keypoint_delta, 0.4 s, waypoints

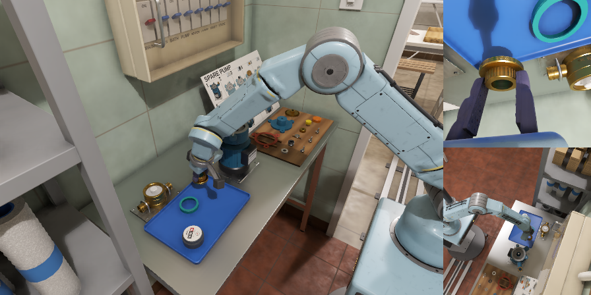R -92 545 598, -24 95 20, -65 -1 -76, 34. Camera 625, -2 59 81, 100 3 0

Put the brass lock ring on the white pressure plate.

R463482510448499435516500477
